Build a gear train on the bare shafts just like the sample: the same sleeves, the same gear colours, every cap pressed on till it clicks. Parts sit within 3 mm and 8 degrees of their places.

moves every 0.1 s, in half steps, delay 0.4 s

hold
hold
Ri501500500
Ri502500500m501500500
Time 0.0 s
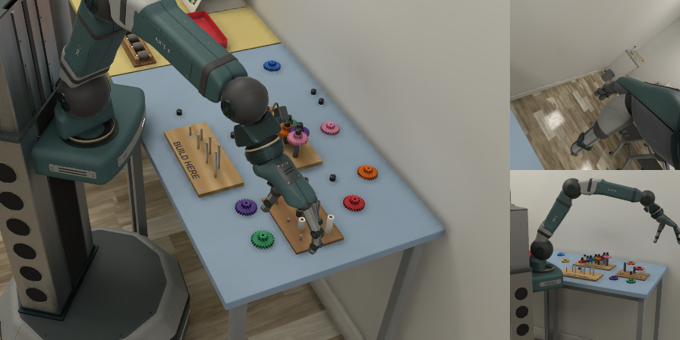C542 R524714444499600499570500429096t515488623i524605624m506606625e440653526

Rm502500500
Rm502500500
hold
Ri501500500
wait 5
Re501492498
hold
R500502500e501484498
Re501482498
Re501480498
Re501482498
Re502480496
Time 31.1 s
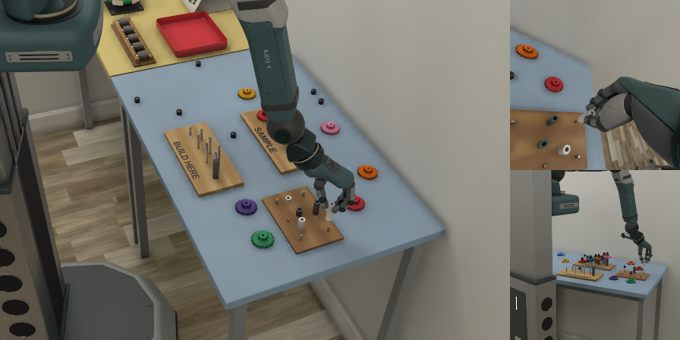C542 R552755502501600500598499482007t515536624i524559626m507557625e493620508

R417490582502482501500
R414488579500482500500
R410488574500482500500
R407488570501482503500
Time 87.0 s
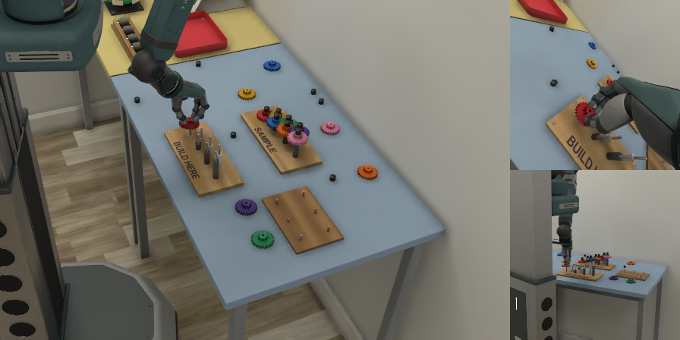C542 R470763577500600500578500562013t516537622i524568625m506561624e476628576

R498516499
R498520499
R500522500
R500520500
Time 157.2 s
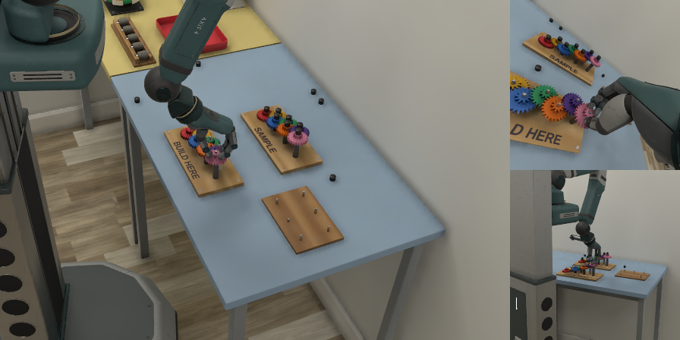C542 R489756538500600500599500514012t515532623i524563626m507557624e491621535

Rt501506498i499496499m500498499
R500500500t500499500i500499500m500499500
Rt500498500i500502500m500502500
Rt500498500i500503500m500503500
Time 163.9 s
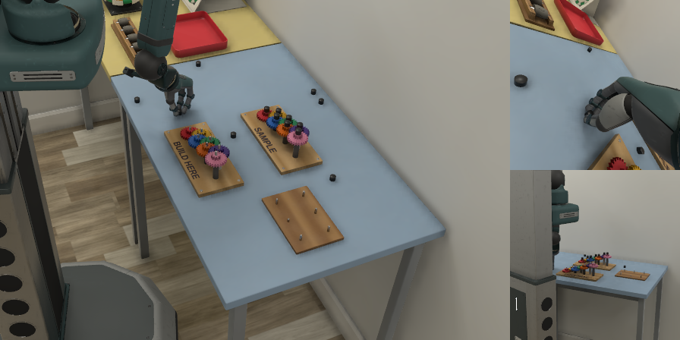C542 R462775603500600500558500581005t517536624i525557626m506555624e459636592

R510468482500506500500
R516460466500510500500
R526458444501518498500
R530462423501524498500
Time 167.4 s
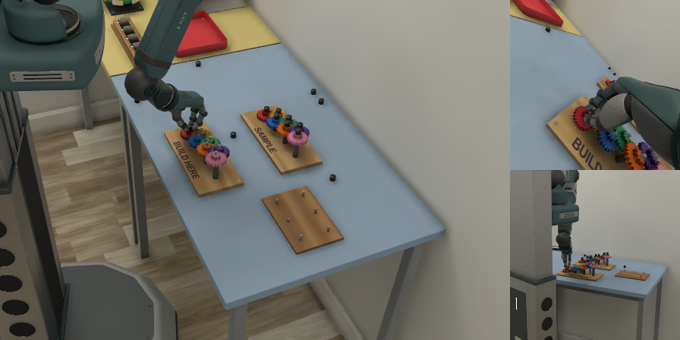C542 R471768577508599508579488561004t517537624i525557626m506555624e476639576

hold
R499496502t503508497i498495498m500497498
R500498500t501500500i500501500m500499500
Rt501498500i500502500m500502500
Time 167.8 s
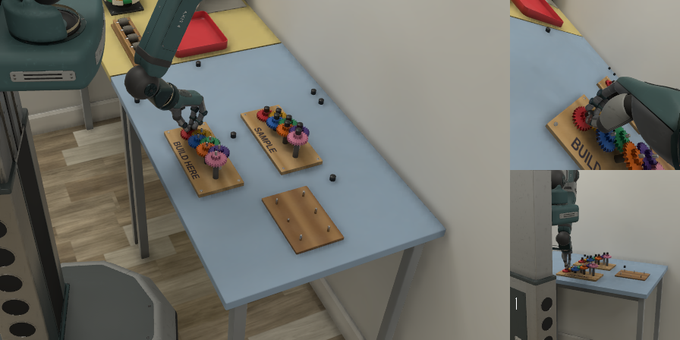C542 R471768577508599508579489561004t512537623i525557626m507555624e476639576

Rt500496500i500504500m500504500
R499490502t501494500i500508499m500508500
R500478504t502493501i499507500m500509501
R504466514500498500500t503496501i499504500m500505501
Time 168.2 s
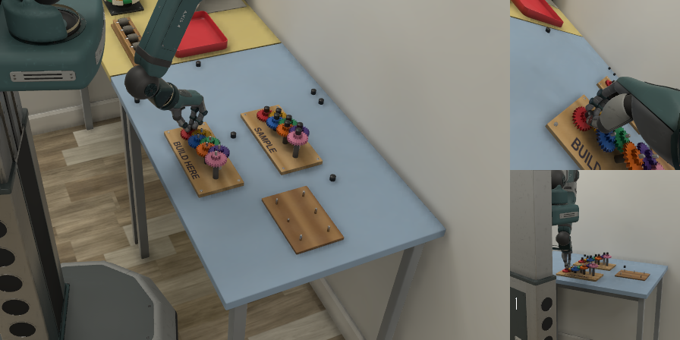C542 R471768577508599508579489561006t512536623i525558626m507556624e476639576

R511462531500494500500i499500500
R520468556499490502500
R523478579499486502500
R525492597497482501500
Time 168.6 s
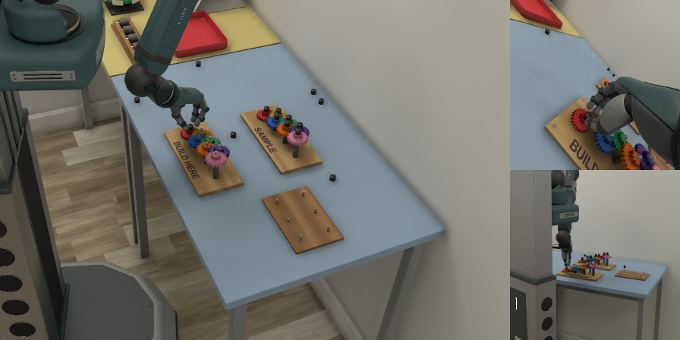C542 R471765578508599508579489561019t512531624i525565625m507563624e476636576

R523502605496482503500
R517508612495482504500
R512508613495482504500
R504508614495482504500
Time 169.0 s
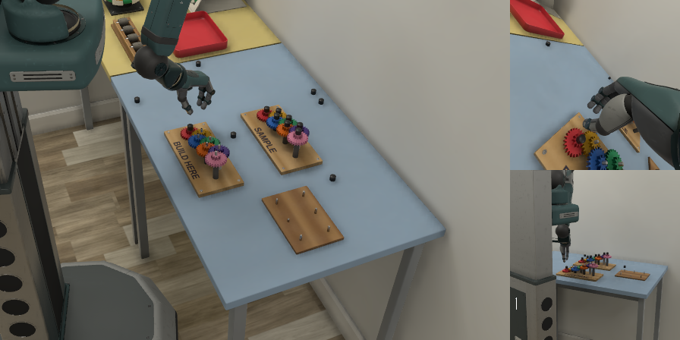C542 R474759588507599508574489566021t515529624i524565625m507565625e471625580

R500508614496482503500
R494508613496482503500
R489508612496482503500
R482508613496484503500
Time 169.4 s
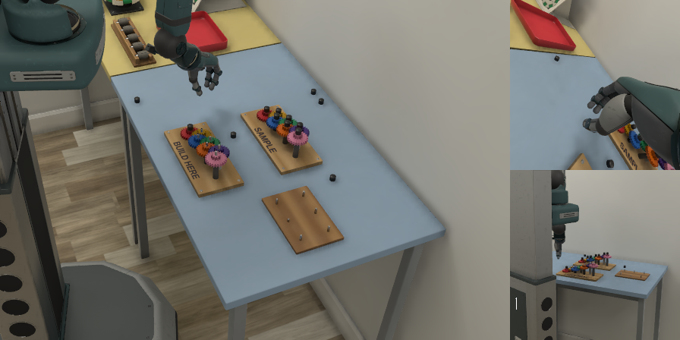C542 R478760611504600506565493576021t515529624i524565625m507565625e463622586

R479510611496484503500
R475512605497484501500
R475512593500486500500
R477514572500490500500
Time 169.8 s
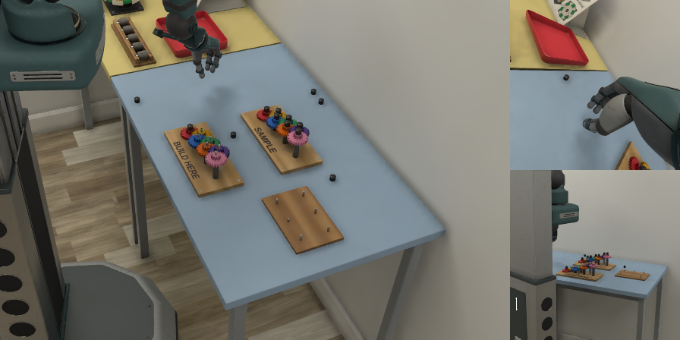C542 R478762634501600502555497583021t515529624i524565625m507565625e455624593

R482514550502494501500
R490512527
R494508511
R499506502
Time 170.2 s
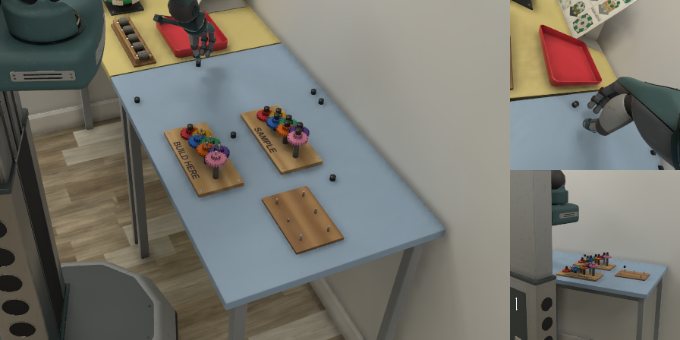C542 R473765655500600500546500589021t515529624i524565625m507565625e448631598

hold
R501500498
hold
hold
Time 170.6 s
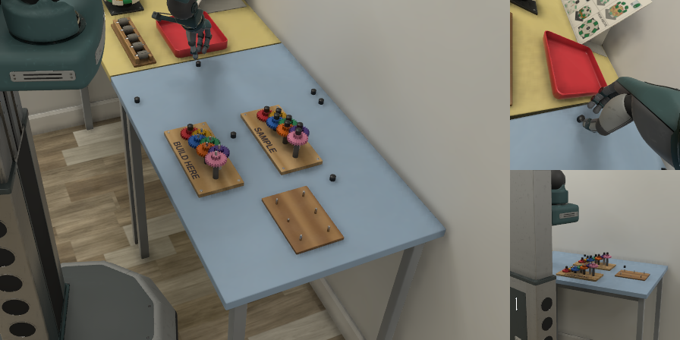C542 R471767662500600500543500590021t515529624i524565625m507565625e446635600

hold
R500510500
R501522498
R501530498
R501532498
R500524500
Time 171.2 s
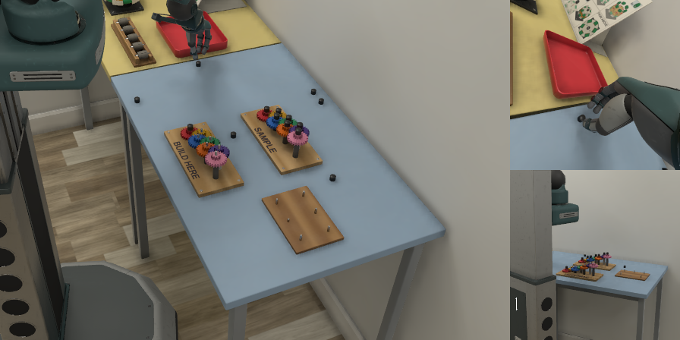C542 R471768662500600500543500590021t515529624i524565625m507565625e446636600

R500516500
hold
hold
hold
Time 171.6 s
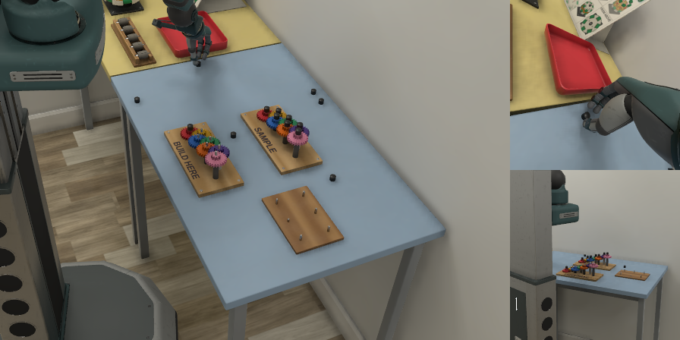C542 R471773662500600500543500590021t515529624i524565625m507565625e446641600

Rt501505500i500495500m500496500
hold
Rt500505500i500495500m500496500
Rt500505500i500494500m500496500
Rt500504500i500494500m500496500
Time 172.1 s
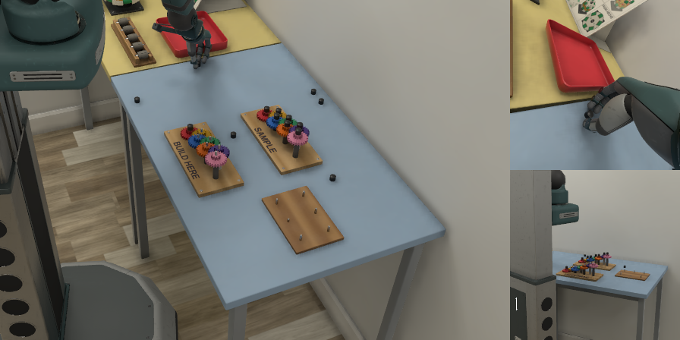C542 R471775662500600500543500590021t515529624i524565625m507565625e446643600

Rt500499500i500499500m500496501
Rm500495500
Rt500503499i499497499m500499500
Rt501513497i498492498m499497498
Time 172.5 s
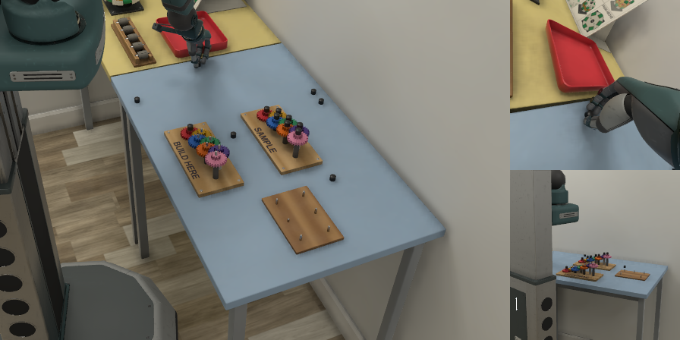C542 R471775662500600500543500590011t515534624i524560626m507560625e446643600

Rt502521493i498489496m499495496
Rt503521493i498489496m499493496
Ri498488496m500493496
Rm500493497
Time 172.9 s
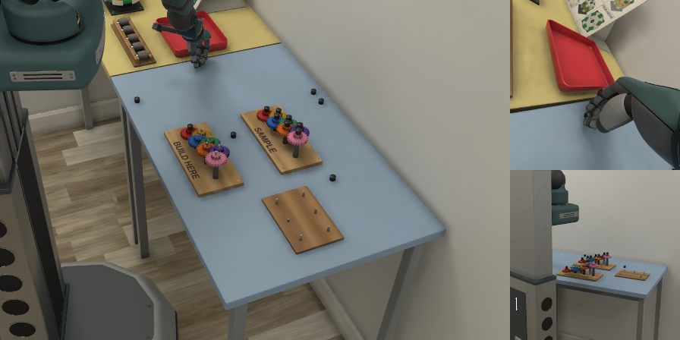C542 R471775662500600500543500590010t515533625i524558626m507556626e446643600

Ri497487495
hold
Rt505517493i496488495
Rt506517494
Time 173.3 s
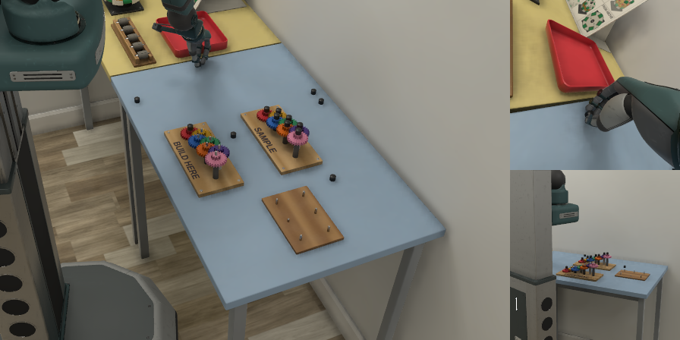C542 R471775662500600500543500590005t514537624i525557626m506555624e446643600

Ri496489496
Rt506517494
Rm500495498
Rt504518494i497487495
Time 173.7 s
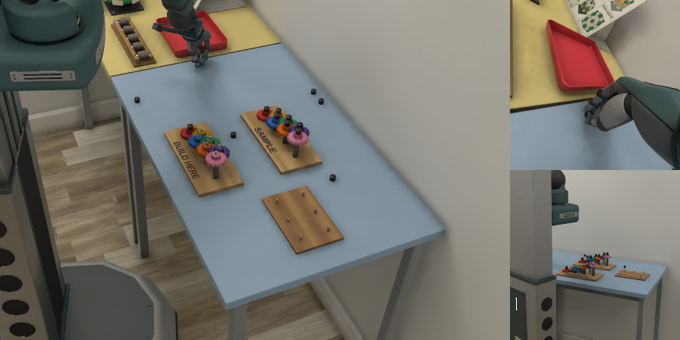C542 R471775662500600500543500590004t514537624i526556626m506555624e446643600

hold
hold
hold
hold
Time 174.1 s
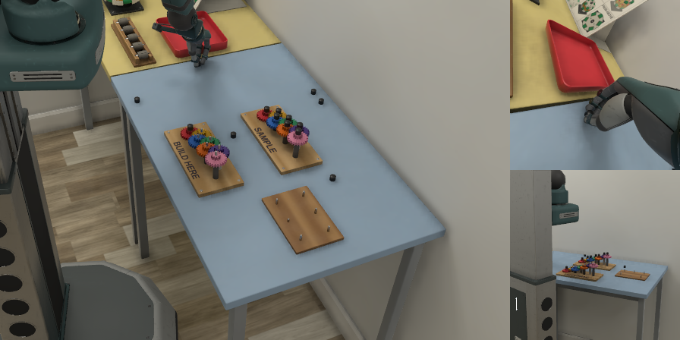C542 R471775662500600500543500590005t517536624i525558626m506554624e446643600

R501492498
R502482496
R509470484500502500500
R516464466500504500500
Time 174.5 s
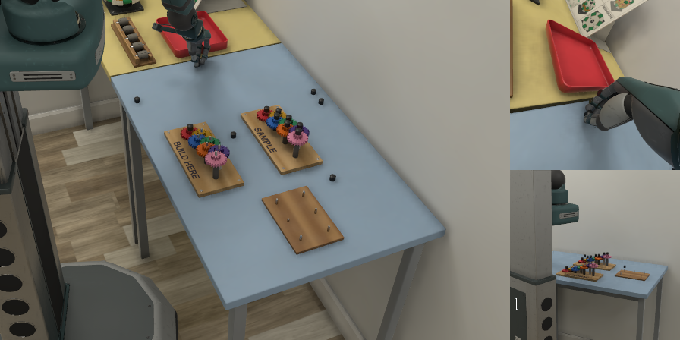C542 R471775662500600500543500590005t517537624i525558626m506555624e446643600

R526466439500510500500
R533474418500514500500
R535482401500516500500
R536486392500518500500
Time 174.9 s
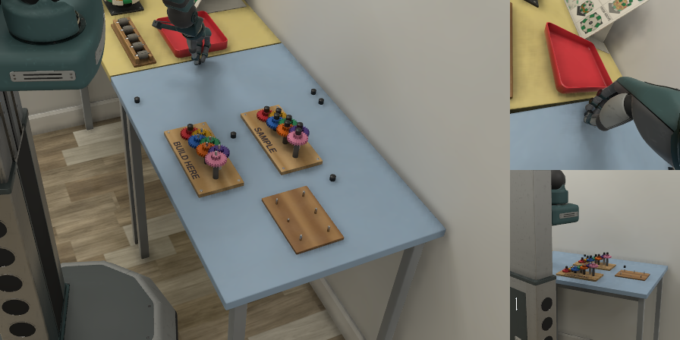C542 R472772661500600500544500590005t517537625i525558626m506555624e447639600

R531488387500518500500
R528488385500518500500
R523488383500518500500
R518488382500520500500
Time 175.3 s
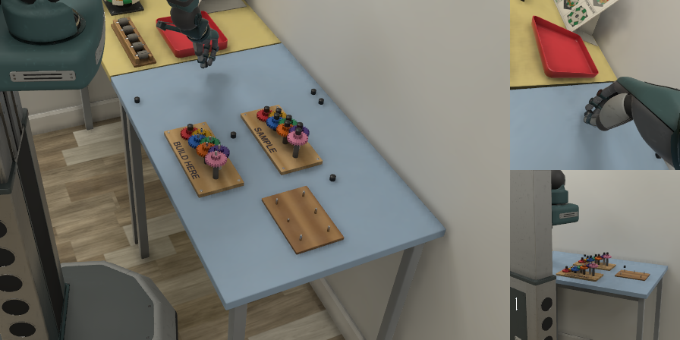C542 R478766645500600501552499586005t517537625i525558626m506555624e453629596

R509490382500520500500
R503490381500520500500
R497490380500520500500
R491490382500520500500
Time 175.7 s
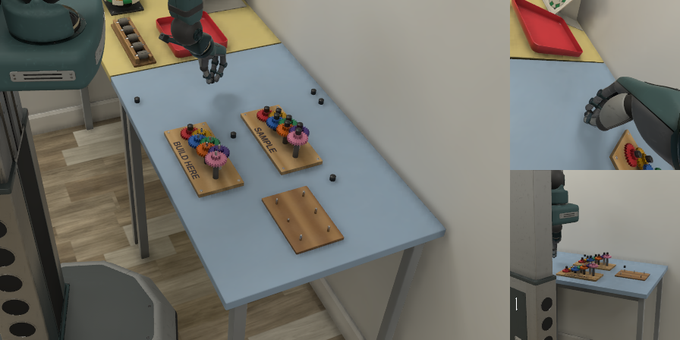C542 R483763622501600502563498578005t517537625i525558626m506555624e461624588

R486490388500520500500
R481494396500520500500
R481502417498516499500
R485506440498512499500
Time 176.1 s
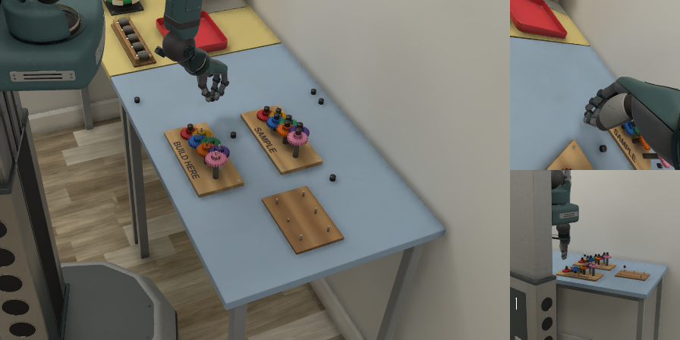C542 R483761598501600502573498568005t517537625i525558626m506555624e470621580

R493508467
R497510485
hold
hold
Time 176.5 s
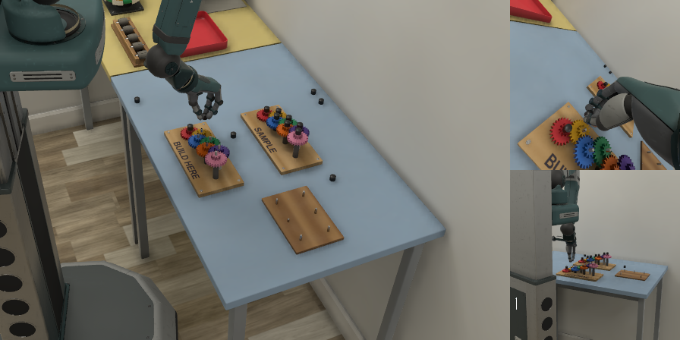C542 R479760577502600502582497557005t517537625i525558626m506555624e477623571

hold
hold
hold
R500502500501504503500
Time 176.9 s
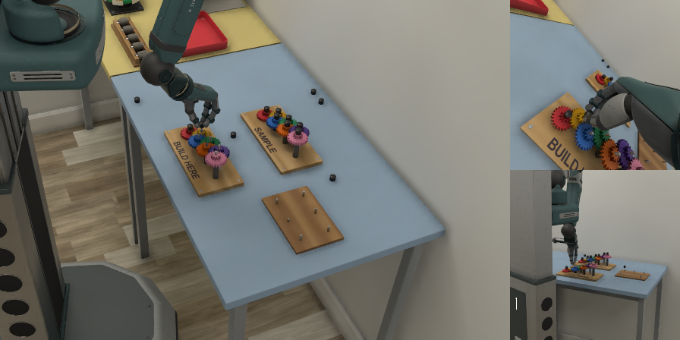C542 R478761573502600501584497555005t517537625i525558626m506555624e479626569

R500506500503506504500
R500510500503508504500
R498514499503506504500
R498514499
R500514500
R500514500t502518494
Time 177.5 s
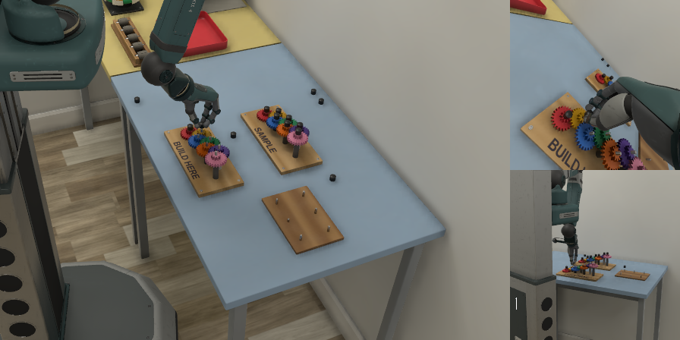C542 R478762573501600502585498553005t517537625i525558626m506555624e479626569

R500512500t501518494
R500514500
R500514500t501519493
hold
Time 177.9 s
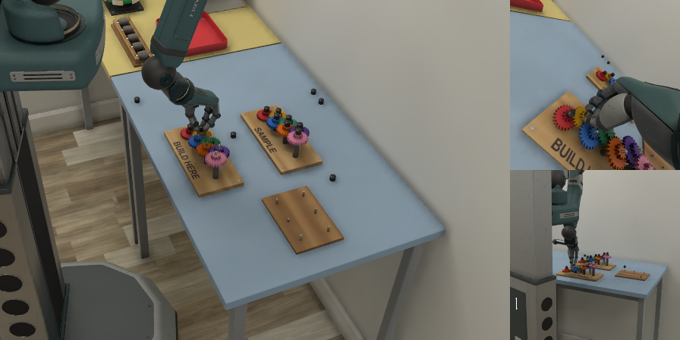C542 R478765573499600503586499551005t517537625i525558626m506555624e480629569

Ri497488496
R498502499
R498496499
R500494500
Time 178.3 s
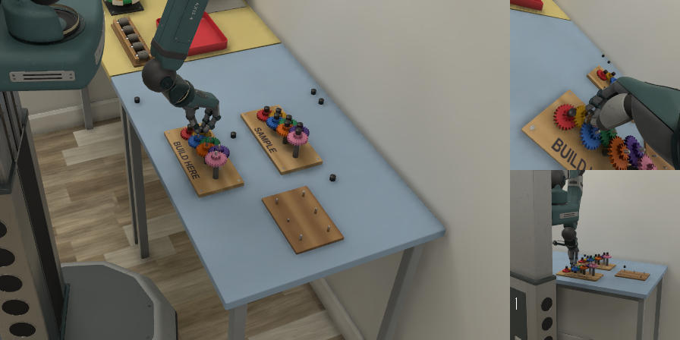C542 R478766573499600503586499551004t514536625i525557626m506554624e480630569

R499492502
hold
hold
hold
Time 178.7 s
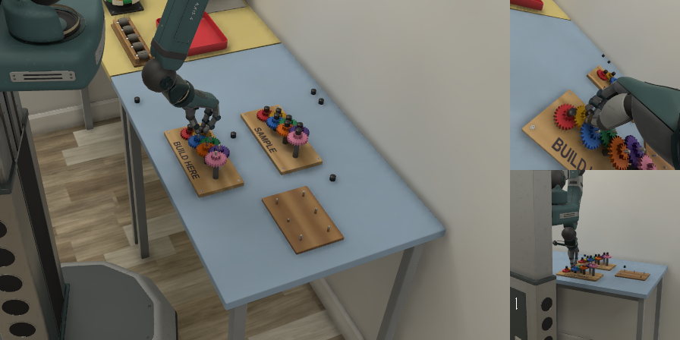C542 R478766573499600503586499551004t513537624i526557626m506555624e480630569

R500496500t503509497i498494498m500497499
R500498500t501500500i500499500m500499500
Rt500498500i500502500m500502500
Rt500496500i500504500m500504500
